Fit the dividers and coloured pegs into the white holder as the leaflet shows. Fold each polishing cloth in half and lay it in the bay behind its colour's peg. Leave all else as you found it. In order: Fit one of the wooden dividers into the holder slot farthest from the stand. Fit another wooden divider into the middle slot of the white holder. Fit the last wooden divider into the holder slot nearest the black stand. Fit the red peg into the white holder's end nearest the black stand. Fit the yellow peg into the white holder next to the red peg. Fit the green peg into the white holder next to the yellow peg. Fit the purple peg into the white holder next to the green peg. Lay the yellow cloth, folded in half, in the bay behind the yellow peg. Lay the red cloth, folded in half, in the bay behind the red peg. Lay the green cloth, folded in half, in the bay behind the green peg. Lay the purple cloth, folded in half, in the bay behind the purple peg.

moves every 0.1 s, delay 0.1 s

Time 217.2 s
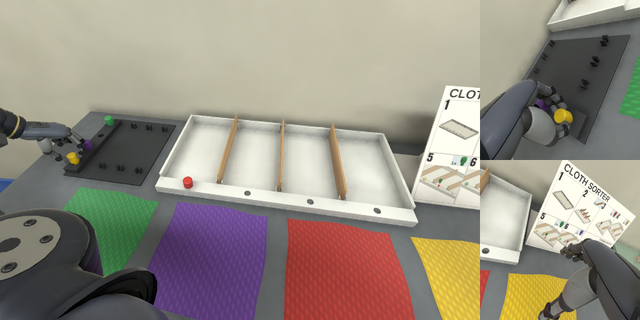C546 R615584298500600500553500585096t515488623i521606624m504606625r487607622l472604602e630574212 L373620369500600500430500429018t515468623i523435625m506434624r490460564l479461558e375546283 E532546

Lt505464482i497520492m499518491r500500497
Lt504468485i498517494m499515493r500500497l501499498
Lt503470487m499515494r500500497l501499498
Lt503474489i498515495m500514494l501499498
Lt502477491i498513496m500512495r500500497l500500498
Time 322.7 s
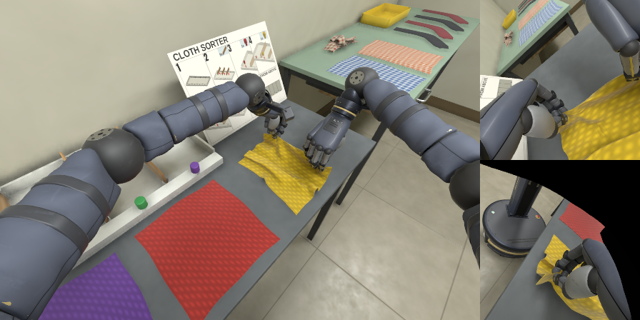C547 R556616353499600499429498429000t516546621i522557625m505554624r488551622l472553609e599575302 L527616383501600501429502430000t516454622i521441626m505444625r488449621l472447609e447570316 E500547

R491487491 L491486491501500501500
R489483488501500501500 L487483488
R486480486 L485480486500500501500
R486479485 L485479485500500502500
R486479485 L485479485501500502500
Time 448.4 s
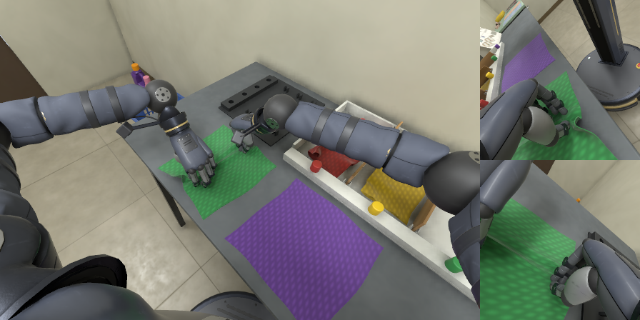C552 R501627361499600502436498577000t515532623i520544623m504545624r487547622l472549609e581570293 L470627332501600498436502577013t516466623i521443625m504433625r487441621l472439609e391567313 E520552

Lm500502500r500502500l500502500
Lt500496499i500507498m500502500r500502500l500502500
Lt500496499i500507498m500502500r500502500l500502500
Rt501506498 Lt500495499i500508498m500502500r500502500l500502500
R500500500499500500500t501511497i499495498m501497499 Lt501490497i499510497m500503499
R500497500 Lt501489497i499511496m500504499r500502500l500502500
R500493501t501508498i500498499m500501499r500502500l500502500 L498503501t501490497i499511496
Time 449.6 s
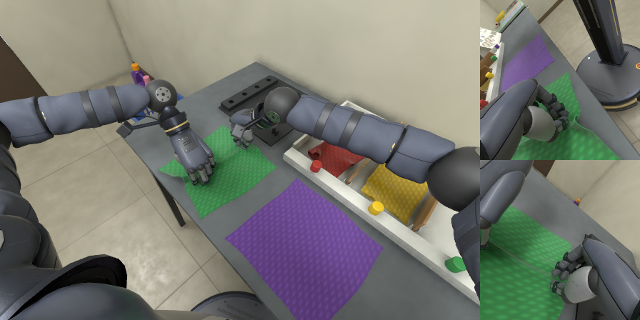C552 R501622361499600501436498577007t515535624i521556626m504557625r487557622l472559609e581568293 L470626332501600498436502577000t515459622i520446626m504441624r487448621l472446609e392567313 E520552

Rt500491500i500511500m500510501r500510500l500510500 Lr500502500
R499500501t500499500i500502499m500501500r500504501l500503500 Lt501491497
R499501501t500491500i500510500m500509500r500510500l500510500 Li498512496m500502500r500502500l500501500
Rt500493500i500507500r500507500 Lt501492497i498510496
Ri500506500 Li498510496m501503499l501502500
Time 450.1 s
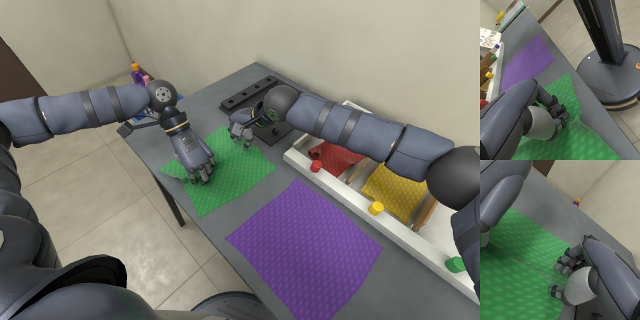C552 R501622361499600501436499577026t515527625i521568626m504568626r488568622l472570609e581568294 L470627332501600498436502577000t515456621i521450626m504441625r487450621l472448609e392567313 E520552

hold
Lr500501500
hold
Lm500502499
hold
R500501500
hold
R500502501
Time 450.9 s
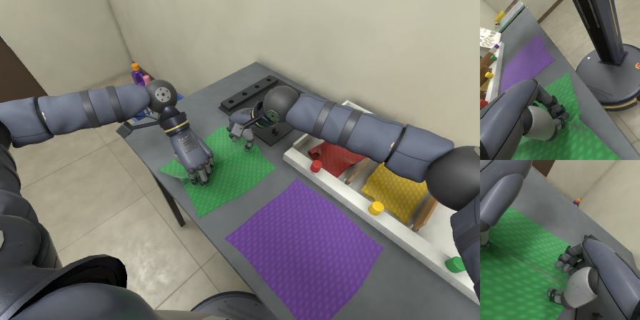C552 R501622361499600501436499577035t514522625i521572626m504572626r487572622l472574609e581568294 L470627332501600498436502577000t514456621i520450626m504443624r487451622l473450609e392567313 E520552

R500502501
hold
hold
R500505500
R500510500
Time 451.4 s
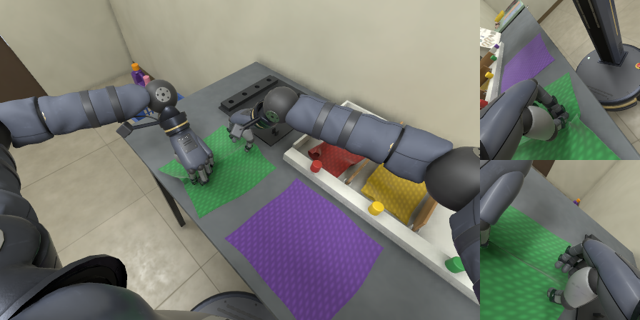C552 R501623361499600501436499577035t514522625i521572626m504572626r487572622l472574609e581569294 L470627332501600498436502577000t514456621i520450626m504443624r487451622l473450609e392567313 E520552

R500510500
R500507501
R500505501
hold
hold
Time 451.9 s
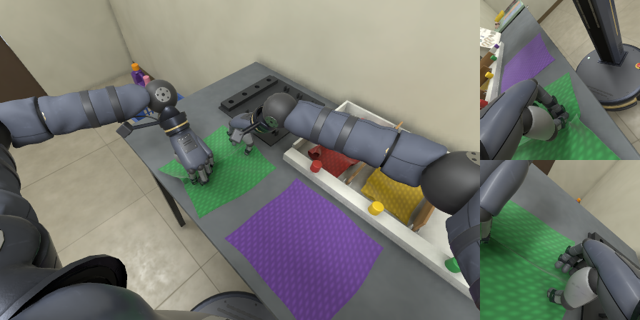C552 R501626361499600501436498577035t515521625i521572626m504572626r487572622l472574609e580571293 L470627332501600498436502577000t514456621i520450625m504443624r487451622l473450609e392567313 E520552

Rt501500500
Rt501506500i500494500m500494500r500495500l500495500
hold
Ri500494500m500494500r500495500l500495500
Rt500502500i500494500m500494500r500495500l500495500
Ri500494500m500494500r500495500l500495500 Li500510496
R500503501500500500500i500494500m500494500r500495500l500494500
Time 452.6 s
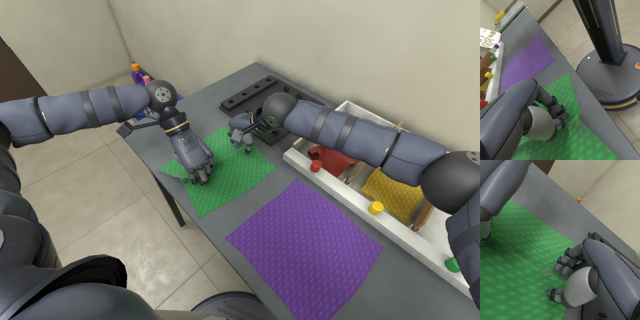C552 R501626361499600501436499577027t515522625i521565626m504565626r488566622l472568609e580571294 L470627332501600498436502577000t514456621i520450625m504443624r487451622l473450609e391567313 E520552

Ri500494499m500493499r500495500l500494500
Ri500494500m500493499r500495500l500494500
Ri500494500m500493499r500495500l501494500
Rt500502499i500495500m500494500r500495500l501494500
Ri500494499m500495500r500495500l500494500
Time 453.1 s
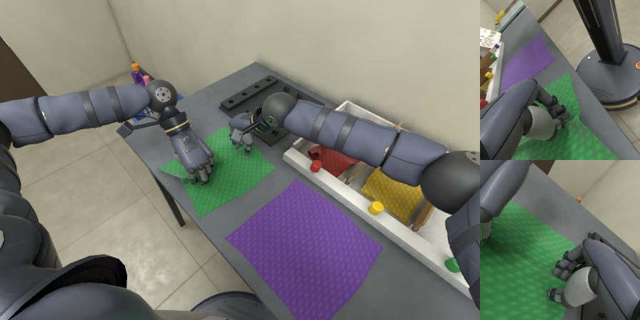C552 R501626361499600501436499577018t515522625i521556626m504556625r487558622l472559609e580571294 L470627332501600499436502577000t514456621i522450625m504443624r487452622l473450609e392567313 E520552

Ri500494499m500495500r500495500l500494500
Rm500494500r500495500l500494500
Ri500496499r500494500
Rt501507500i500499500m501498499r500494500
Rt501512498i500498499m501497498
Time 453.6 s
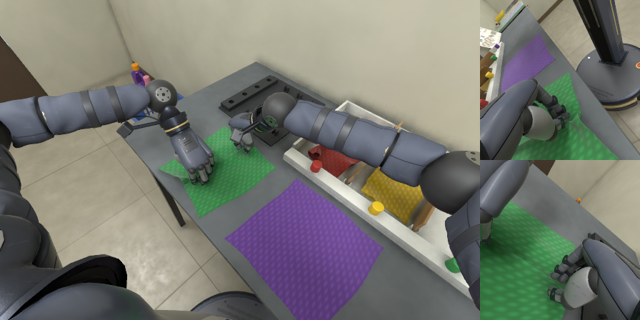C552 R501626361499600501436498577010t515524624i521548625m503550627r487551622l472550610e580571293 L470627332501600499436502577000t514456621i522450625m504443624r487452622l473450609e392567313 E520552

Rt500506500i500499500m501498499
Rt500506501m500499500
Rt500504501
Rt500506500
Rt500508500
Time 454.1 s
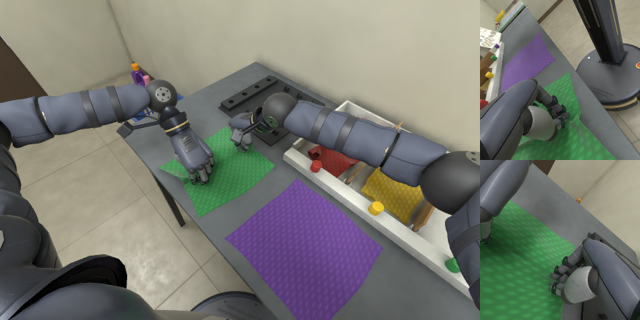C552 R501626361499600501436498577001t515532625i521548625m504549626r487547622l472549610e580571293 L470627332501600499436502577000t514456621i522450625m504443624r487452622l473450609e392567313 E520552

Rt500505500
Rt500508498i499496499m500497499
Rt501513495i499493497m500495498
Rt501514495
hold
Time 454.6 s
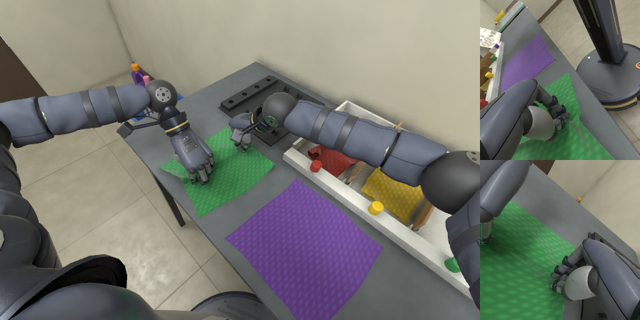C552 R501626361499600501436499577000t515534625i521548625m504548625r487547622l472549610e580571293 L470627332501600499436502577000t514456621i522450625m504443624r487452622l473450609e392567313 E520552

hold
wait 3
Rt501515495i499492497m501496498 Lt503492497i498510496m500502499
R500502501t502520493i498490496m501495498 L499501501t503491497
Rt502521493 Li499510496
Ri499490496
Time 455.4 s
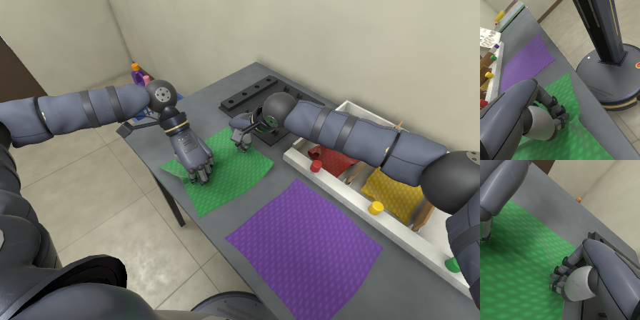C552 R501626361499600501436499577000t515534625i520548625m504547625r487547622l472549610e580570293 L470627332501600499436502577000t513456621i520451625m504443624r487452622l473450609e392567313 E520552

R500501501 Lm500503499
Rm501495497 L500500501t504491497i498510496r500501500l500501500
R500499500 L500498501
R500497500 L499496500
R500493501 L500493500t504490497i498510496m500503499
